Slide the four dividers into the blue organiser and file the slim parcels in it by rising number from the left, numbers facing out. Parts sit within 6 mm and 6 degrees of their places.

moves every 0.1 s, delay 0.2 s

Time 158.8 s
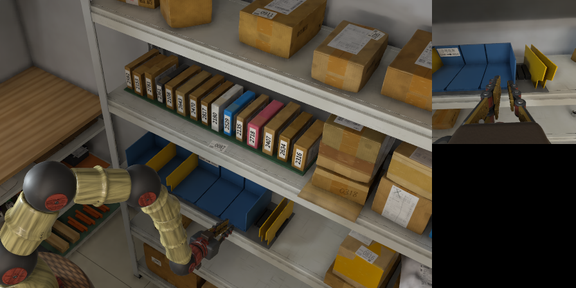C542 R517848521553534577582500443015e456724454

R532498480
R521497489
R509498495
hold
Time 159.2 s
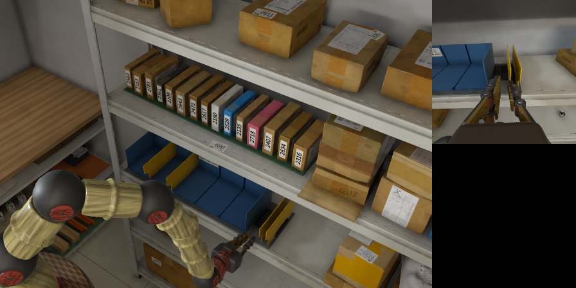C542 R534849511553535577583500444013e462726446

hold
hold
hold
hold
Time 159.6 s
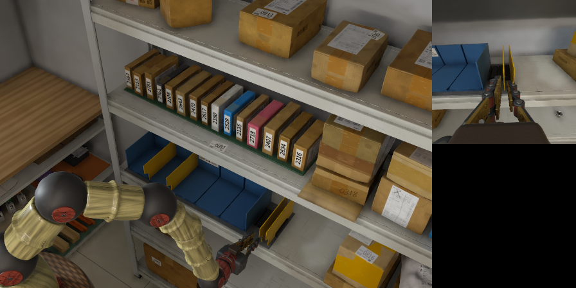C542 R535849510553535577582500443012e463726446

hold
hold
R497497501
R497497502
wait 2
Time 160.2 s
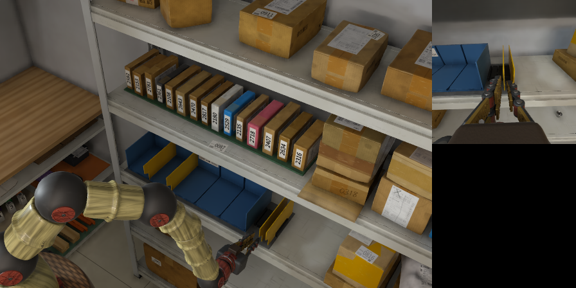C542 R535848511553535577582500443012e462726446

hold
R504499505
R509499511
R511500516
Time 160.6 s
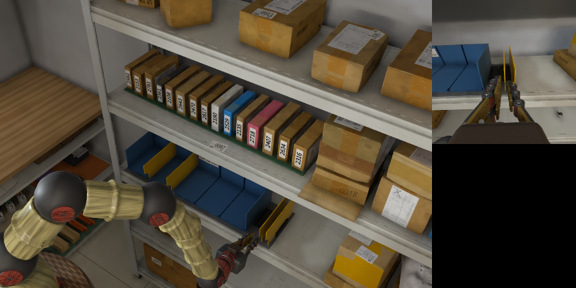C542 R535848511553535577582500443012e463726446

R510500515
R509499515
R507498513
R504498508
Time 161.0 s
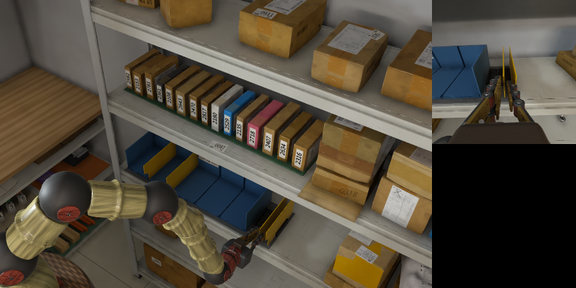C542 R540849518553535577582500443012e464729450

hold
hold
R498498499500500500488
hold
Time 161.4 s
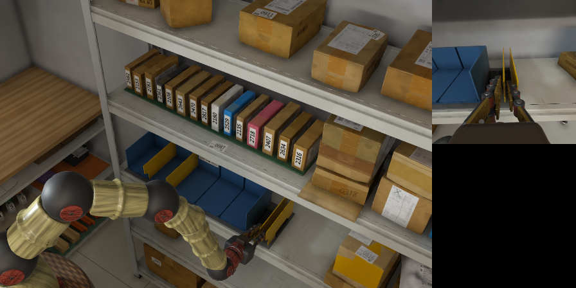C542 R542849520553535577582500443012e464729451

hold
R499498500
hold
hold
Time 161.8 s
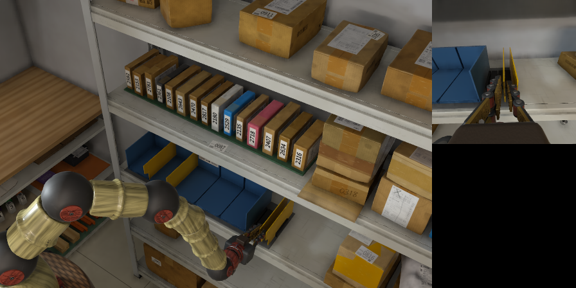C542 R542849520553535577582500443005e464729451

hold
hold
R497497498
R492495490
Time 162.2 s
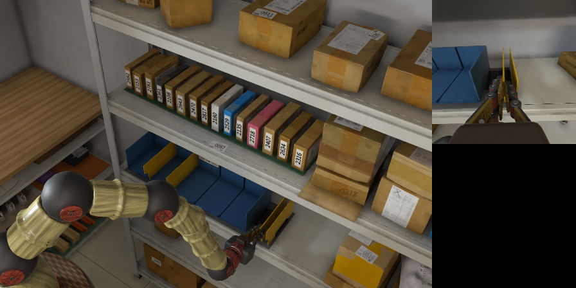C542 R542849520553535577582500443002e464729451

R485492480
R477491468
R471492459
R468494454501500500500
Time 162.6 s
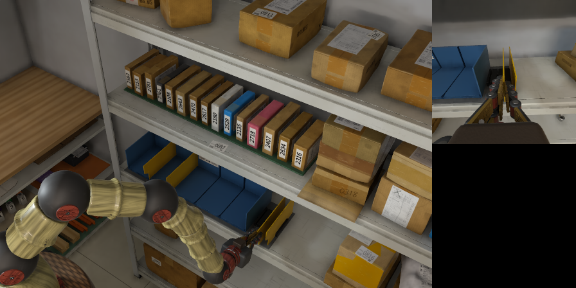C542 R536847513553536577582500443002e463725447

R468494454
R468494454
R468494455
R464494460
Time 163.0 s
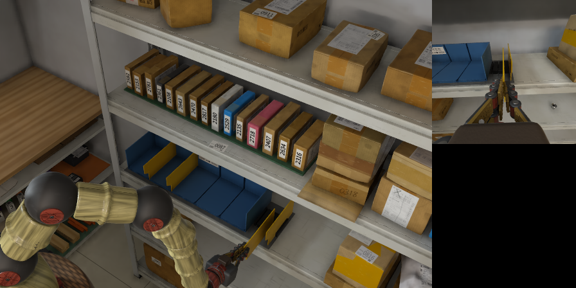C542 R523845493553536577582500443002e461719435

R460495470
R456496495
R454498519
R452499532e481500533
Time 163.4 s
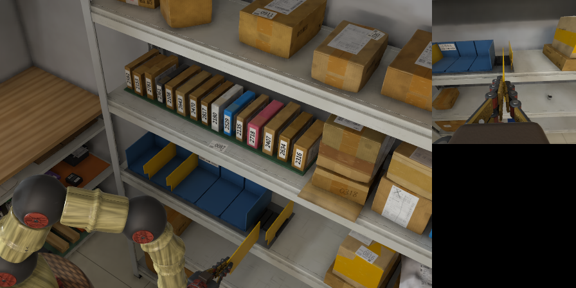C542 R507844482553535577582501443002e457715427

R451499533
R451498532
R453498531
R453498531
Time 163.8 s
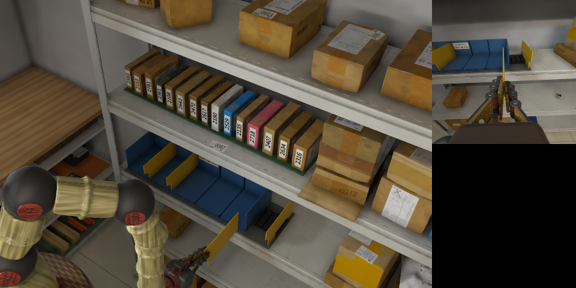C542 R487844496554536576582500443002e449715442

R452499531
R452499531
R452499532
R453498531
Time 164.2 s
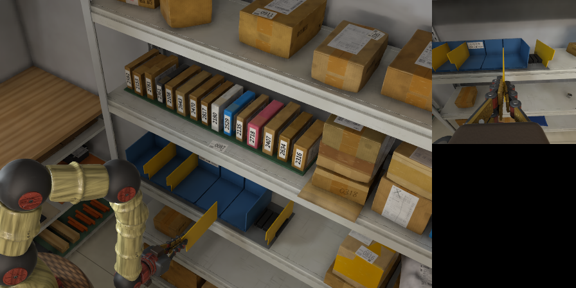C542 R465844510554536576582500442002e437716460

R457498530
R470499526
R485498521
R497498512
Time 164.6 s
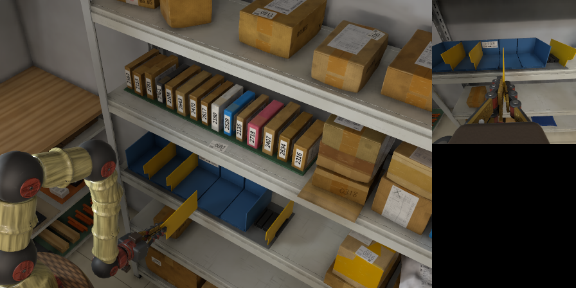C542 R451844522554535576582500442002e419716477

hold
hold
hold
hold
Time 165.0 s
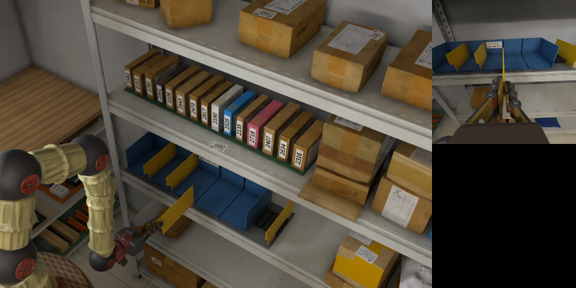C542 R450844525553535577582500443002e418716479

hold
hold
R501499498
hold
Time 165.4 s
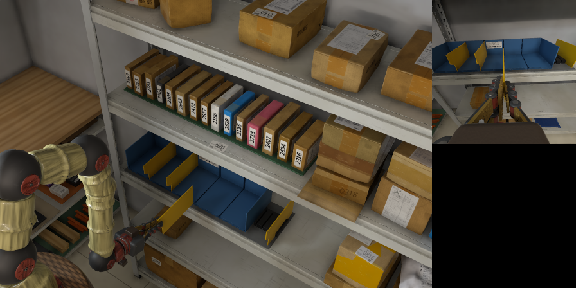C542 R450844525553535577582500443002e418716479

R501498498
hold
hold
R500500500
R500502501
